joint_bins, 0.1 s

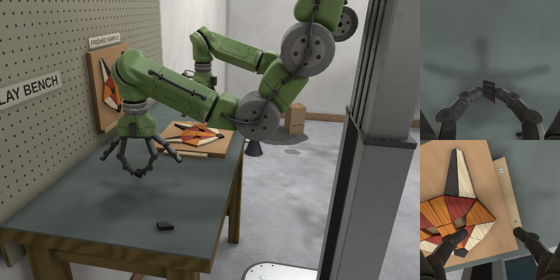R joints 2 -33 67 74 129 137 -127, 416 -210 76, 0 0 -100, -28 -96 0, 126, tips 18 -102 129, 18 104 128, -18 41 147, -18 -41 147. L joints 1 6 12 95 119 149 129, 481 207 53, 0 0 -100, -98 -20 0, 126, tips 18 100 131, 18 -103 128, -18 -16 147, -18 14 147. Torso joints 796. Base. Camera 142 895 449, 20 -90 -39, -98 -22 0

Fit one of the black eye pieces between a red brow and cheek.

142 132 129 124 127 129 127 255 128 128 128 128 128 128 128 128 128 128 128 128 118 123 136 127 125 132 98 255 128 128 128 128 128 128 128 128 128 128 128 128 128 128 128 128
